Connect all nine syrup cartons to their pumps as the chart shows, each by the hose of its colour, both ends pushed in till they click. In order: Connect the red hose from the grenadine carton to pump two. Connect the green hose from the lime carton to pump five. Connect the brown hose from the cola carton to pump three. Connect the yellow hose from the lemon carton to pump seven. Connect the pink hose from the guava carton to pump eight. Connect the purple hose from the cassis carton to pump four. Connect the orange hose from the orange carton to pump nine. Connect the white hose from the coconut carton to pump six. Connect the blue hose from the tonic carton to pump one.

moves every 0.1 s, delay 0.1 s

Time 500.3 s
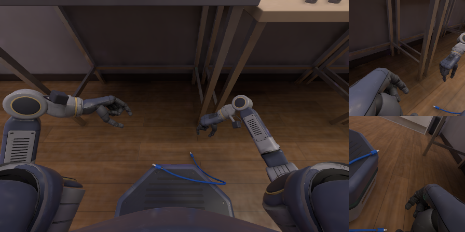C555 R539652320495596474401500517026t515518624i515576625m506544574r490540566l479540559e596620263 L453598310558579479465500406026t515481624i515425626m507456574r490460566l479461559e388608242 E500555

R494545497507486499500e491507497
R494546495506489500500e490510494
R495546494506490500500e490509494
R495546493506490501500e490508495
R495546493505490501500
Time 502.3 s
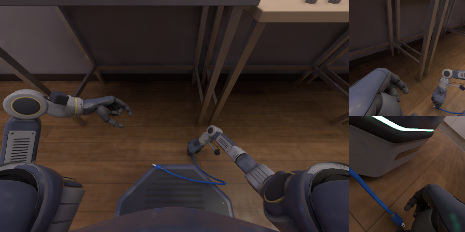C555 R532711312502600495404500471020t515522624i515571625m506544574r490540566l479540559e582629263 L453599310558579479465500406026t515481624i515425626m507456574r490460566l479461559e388608242 E500555

R498517497t500504500i500495500
R500513500t500504500i500495500
R500507500t500504500i500495500
R500503501t500504500i500495500
R500501500t500505500i500495500
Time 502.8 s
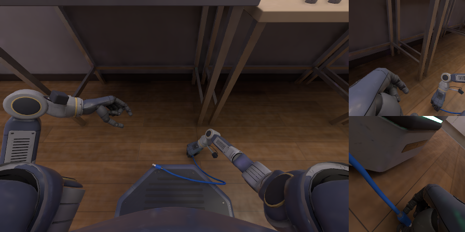C555 R531718311502600495404500471010t515528624i516563626m506544575r490540566l479540559e579629264 L453599310558579479465500406026t515481624i515425626m507456574r490460566l479461559e388608242 E500555

Rt500504500i500495500
Rt500505500i501494500
Rt500507498i501492497m500500499r500500499
Rt502516494i503484493m500500497r500500497l500500498
R500499500t503523491i504478490
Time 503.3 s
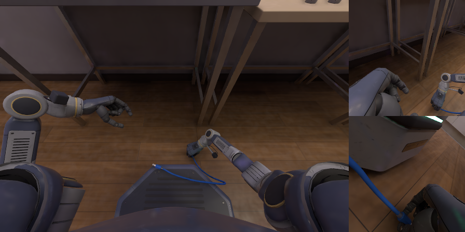C555 R531718311502600495404500471005t515531625i516559626m506544574r490540565l479540559e579629265 L453599310558579479465500406026t515481624i515425626m507456574r490460566l479461559e388608242 E500555

R500498500i503480491m500500497r500500497l501500497
R500492500i502479491m500500497r500500497
R500484500m501500497l501501498
R500477500m500500497r500500497l500500498
R500475500
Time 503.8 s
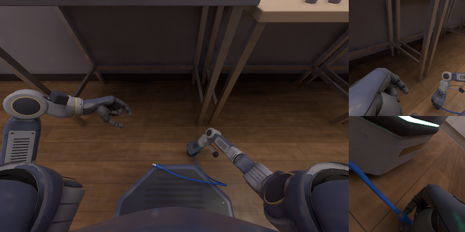C555 R531713311502600495404500471004t515532624i516558625m506544569r490540561l479540555e580629263 L453599310558579479465500406026t515481624i515425626m507456574r490460566l479461559e388608242 E500555

R500476499m500500497r500501497l500500498
R500480500e507498495
R500487500m500500497r500501498l500501498e506498499
R500494500e503499500
Rm500500497r500501498e500499500
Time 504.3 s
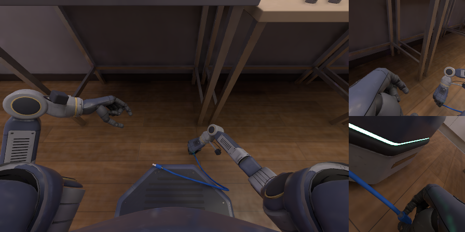C555 R531703311502600495404500472004t515532624i516558625m506544565r490541557l479541552e584629259 L453598310558579479465500406026t515481624i515425626m507456574r490460566l479461559e388608242 E500555

hold
Rm500501498r500501499l500501499
hold
hold
R500500501
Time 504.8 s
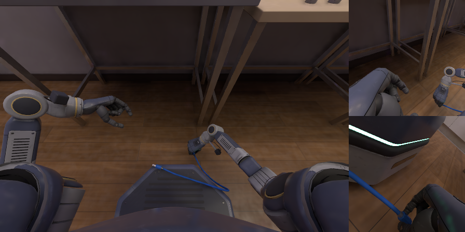C555 R531703311502600495404500471004t515532624i516558625m506545562r490542556l478542551e584629259 L453599310558579479465500406026t515481624i515425626m507456574r490460566l479461559e388608242 E500555

hold
hold
hold
hold
hold
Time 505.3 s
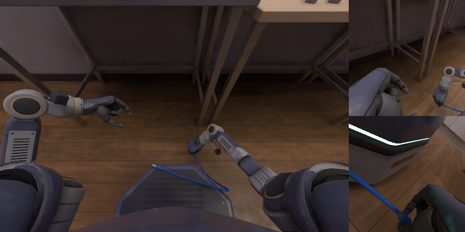C555 R531703312502600495404500471004t515532624i516558625m506545562r490542556l478542551e584628260 L453599310558579479465500406026t515481624i515425626m507456574r490460566l479461559e388608242 E500555

R500487501502500501500
R500473502505499502500
R499461503507498502500
R498452503508497503500e511497490
R499448503508497503500e513495492
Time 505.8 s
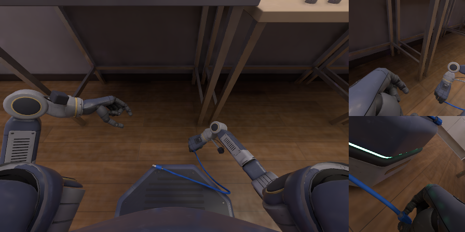C555 R530690313499600503405500470004t515532624i516558625m506545562r490542556l478542551e585629256 L453599310558579479465500406026t515481624i515425626m507456574r490460566l479461559e388608242 E500555

R499448503508498503500e511495495
R499448503508498503500
R498448504508497503500
R498448504508497503500
R498448503508497503500
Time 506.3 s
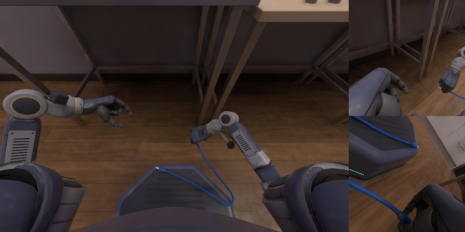C555 R529661316493598519406500465004t515532624i516558625m506545562r490542556l478542551e591626253 L453598310558579479465500406026t515481624i515425626m507456574r490460566l479461559e388608242 E500555

R498448503509497504500
R497448502509497504500e512489512
R496448500510496505500e512488513
R495448499510496506500e510489513
R494448498510496506500e509488515
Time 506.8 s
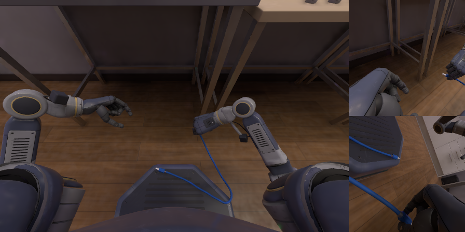C555 R527632317484592535409499459004t515532624i516558625m506545562r490542556l478542551e597620259 L453598310558579479465500406026t515481624i515425626m507456574r490460566l479461559e388608242 E500555

R494448498511495506500e509486517
R493448498511495506500e509484519
R493448498511496506500e509482521
R494448498511495506500e509480522
R494448498510495507500e508478522
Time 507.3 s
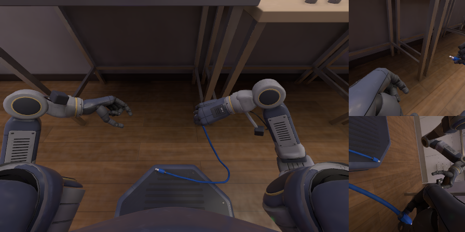C555 R524603316471581551413499451004t515532624i516558625m506545562r490542556l478542551e602612269 L453599310558579479465500406026t515481624i515425626m507456574r490460566l479461559e388608242 E500555

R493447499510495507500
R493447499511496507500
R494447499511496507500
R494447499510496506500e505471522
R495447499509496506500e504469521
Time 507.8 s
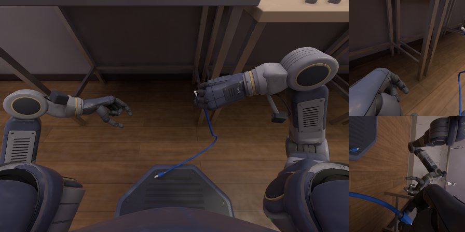C555 R520572316457564563418500443004t515532624i516558625m506545562r490542556l478542551e606595284 L453599310558579479465500406026t515481624i515425626m507456574r490460566l479461559e388608242 E500555

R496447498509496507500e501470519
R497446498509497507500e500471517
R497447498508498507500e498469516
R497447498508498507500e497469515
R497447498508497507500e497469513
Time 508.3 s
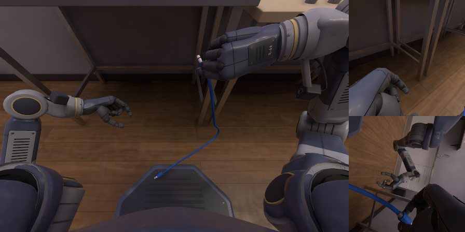C555 R518545315447550569421500439004t515532624i516558625m506545562r490542556l478542551e606581291 L453599310558579479465500406026t515481624i515425626m507456574r490460566l479461559e388608242 E500555

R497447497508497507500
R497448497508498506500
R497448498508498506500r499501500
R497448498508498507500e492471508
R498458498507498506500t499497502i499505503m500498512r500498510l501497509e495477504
